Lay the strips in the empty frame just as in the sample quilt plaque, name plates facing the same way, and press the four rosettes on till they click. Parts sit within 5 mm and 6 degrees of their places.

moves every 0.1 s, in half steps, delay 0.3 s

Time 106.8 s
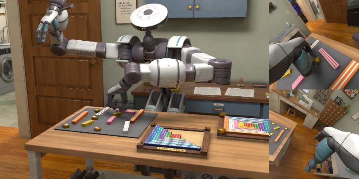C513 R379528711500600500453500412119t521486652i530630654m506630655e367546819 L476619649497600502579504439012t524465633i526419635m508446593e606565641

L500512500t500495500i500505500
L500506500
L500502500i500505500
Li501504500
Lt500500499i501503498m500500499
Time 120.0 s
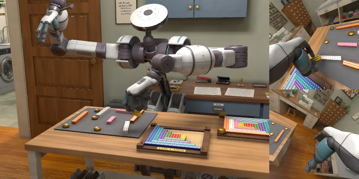C513 R379528711500600500453500412119t521486652i530630654m506630655e367547819 L502602587495600501586504550007t524462634i527426636m509444579e630548649

L572506468500462500500e539502521
L572506466500462500500t501493497e533500521
L572510468500464500500
L573514467500462500500i501507496
L572520468500462500500
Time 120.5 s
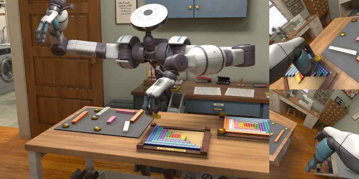C513 R379528711500600500453500412119t521486652i530630654m506630655e367547819 L522603579494600500564504577007t524462634i527426636m509444579e642548656

L569524468500464500500
L559532472500470500500
L546538479501476499500e512506507
L526536490500486497500t501492497e501502501
L509524497499494499500
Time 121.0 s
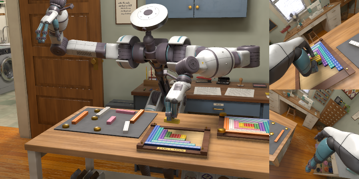C513 R379528711500600500453500412119t521486652i530630654m506630655e367547819 L541607570493600498534504594007t524462634i527426636m509444579e649550661

L500512500
hold
hold
hold
L500508500
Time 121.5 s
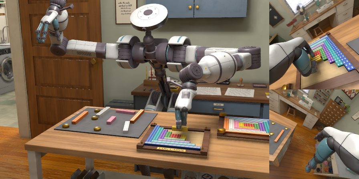C513 R379528711500600500453500412119t521486652i530630654m506630655e367547819 L547615567494600498522504597007t524462634i527426636m509444579e651552662

L500516500
L501526499501502501500
L500528497
L496520496
L490506495t501494498i501505498
L492502497t500498499i500502499
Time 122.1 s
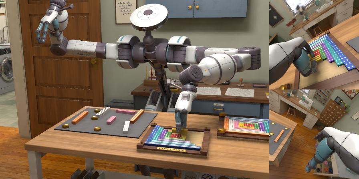C513 R379528711500600500453500412119t521486652i530630654m506630655e367547819 L547618567494600498523503597007t524462634i527426636m509444579e651553661

L497504500t500501500i500499500
hold
Lt500501500i500498500
Lt500502500
Lt500504500i499496500
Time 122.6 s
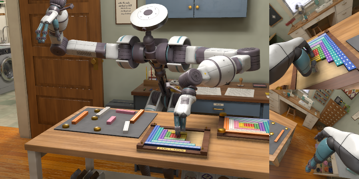C513 R379528711500600500453500412119t521486652i530630654m506630655e367547819 L546621567493600498523503597007t524462634i527426636m509444579e649554661

Lt500504500i499494500
Lt500502500i499493500
L501498499i499495501
L501490499i499497501
L499480501i500499501m500500501
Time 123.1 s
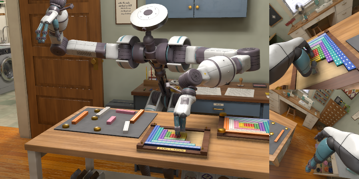C513 R379528711500600500453500412119t521486652i530630654m506630655e367547819 L546621567493600498523503597013t524466634i526421635m509444579e649554661

L491470505500504500500t500499500i500501500m500501506
L483462514500510500500i500501499m500502509
L465462527499520499500t500498499m500502509e494484497
L449468539500528497500m500500507e493484496
L438476548500534497500m500500505e490488493
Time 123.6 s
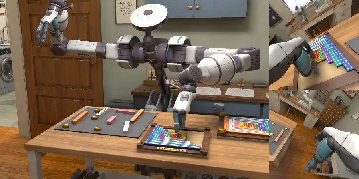C513 R379528711500600500453500412119t521486652i530630654m506630655e367547819 L545616567493600498525503597014t524466634i526418636m509445582e650553661

L436484549500538500500e486494491
L435486547500538500500m500500502e485494490
L436490549500538500500e479496487
L435494550500538500500e478496485
L435494550500538500500i500501500e474496484
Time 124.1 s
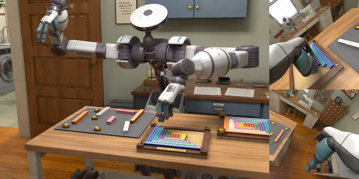C513 R379528711500600500453500412119t521486652i530630654m506630655e367547818 L531609578495600499552503586012t524464633i526419635m509446592e647550659

L435496550500538500500e474498484
L435498550500538500500e469498482
L436500549500536500500e464500479
L436502549500536500500e465502480
L436504549500538500500e461504479
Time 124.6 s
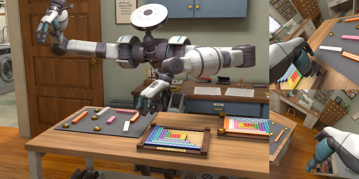C513 R379528711500600500453500412119t521486652i530630654m506630655e367547819 L513608592496600500578504562011t524464633i526419635m509446592e641549655

L433502549500538500500e458500479
L435506550500538500500
L435506550500538500500
L435512550500538500500
L435512550500538500500e447510478
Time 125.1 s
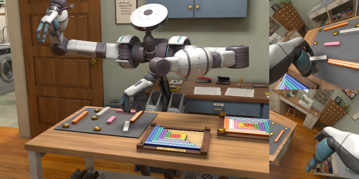C513 R379528711500600500453500412119t521486652i530630654m506630655e367547819 L496608605496600500595503532011t524464633i526420635m509446592e631549650

L436516549500536500500e441510478
L438520548499536501500e440518480
L443526542499532501500e443524483
L454532535500526500500e452522487
L471532522501516501500e468518492
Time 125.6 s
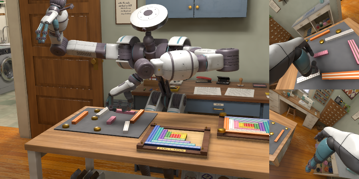C513 R379528711500600500453500412119t521486652i530630654m506630655e367547818 L478611618497600500600503497011t524464633i526420635m509446592e616552644

L488528511501508501500
L499514501
L500504500
L500500500
hold
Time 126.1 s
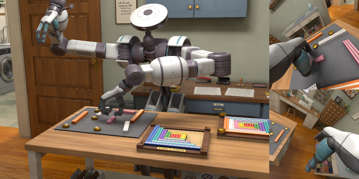C513 R379528711500600500453500412119t521486652i530630654m506630655e367547819 L470619625497600501598504480011t524464633i526420635m509446592e606557641

hold
L500508500
L499516499
L499518499
L499516499t500499500i500502500
L500510500t500496500i501505500
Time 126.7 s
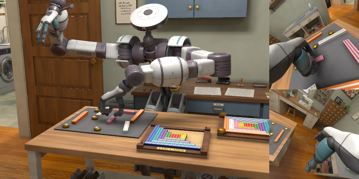C513 R379528711500600500453500412119t521486652i530630654m506630655e367547819 L469620625496600501598504480011t524464633i526420635m509446592e606557641

L501506501
Li501505500
L500502500t500498500i500503500
Lt500499499i500503499
Lt501492496i501510495m500500497
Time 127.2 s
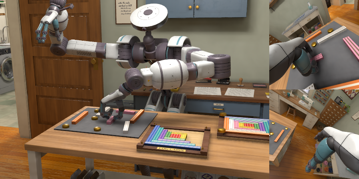C513 R379528711500600500453500412119t521486652i530630654m506630655e367547819 L469623625496600501598504480007t524461633i527423635m509446592e605559641

Lt502485492i503516491m500501496
Lt502485493i503515492
Lm500500496
L500498500t502486494i503515493m500500496
L500494500i503514493m500500496
L500486500t501487494m500500496
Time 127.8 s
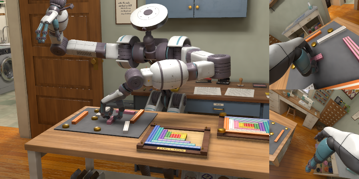C513 R379528711500600500453500412119t521486652i530630654m506630655e367547819 L469623625496600501598504480005t524461633i527425635m509447589e605559641

L500476500t501488495i501512494m500500496
L503466497t501489495i501511494m500500496
L512460492i501510495m500499497e507478502
L532454476t502490495m500499498e525474506
L554452458i502509495m500498498
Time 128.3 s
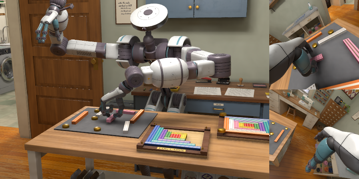C513 R379528711500600500453500412119t521486652i530630654m506630655e367547819 L469620625496600501598504480005t524461633i527425636m509446582e606558641

L571458441501500499500t501491496
L580468436
L584476432i501509496e548496516
L584478432501502499500e541492514
L584482432e538500514
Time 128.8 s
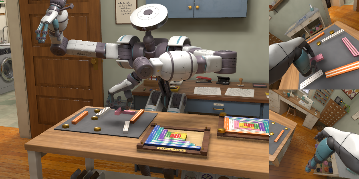C513 R379528711500600500453500412119t521486652i530630654m506630655e367547819 L482608615497600501598504480006t524462634i527426636m509444579e613554643

L584488432e529504511
L587492429503500497500e527502511
L586492431e524500511
L587496432501500499500e522504509
L586496431e513502505
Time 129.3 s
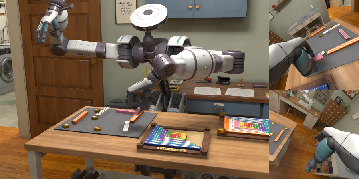C513 R379528711500600500453500412119t521486652i530630654m506630655e367547819 L505603597497600502598504479007t524462633i527425636m509444579e624555646

L586502431501502499500e506506503
L586502431501502499500
L587512432e497504497
L584512429e490500493
L583518430500500497500i502508496e482504490
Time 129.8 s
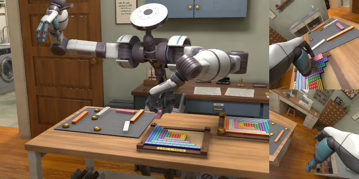C513 R379528711500600500453500412119t521486652i530630654m506630655e367546819 L528602579496600504597505478007t524461633i527425636m509444579e629556649

L579524435e478506491
L564536448500500497500e476512492
L545544463e479514492
L525542480
L507528490
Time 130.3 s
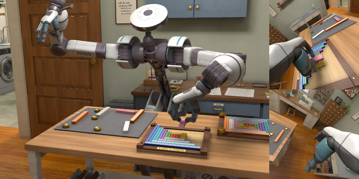C513 R379528711500600500453500412119t521486652i530630654m506630655e367547818 L551607561497600506597505478006t524461633i527425636m509444579e626557647

L499512499
hold
hold
hold
L499508499506498500500
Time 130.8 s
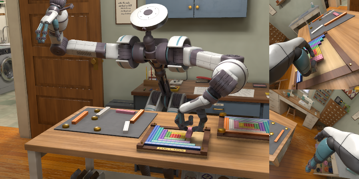C513 R379528711500600500453500412119t521486652i530630654m506630655e367547819 L555615557498600506597504478006t524461633i527425636m509444579e623560646

L500518497508496500500
L500528497507496499500
L501528499
L496518498
L490506495t501494498i500506497
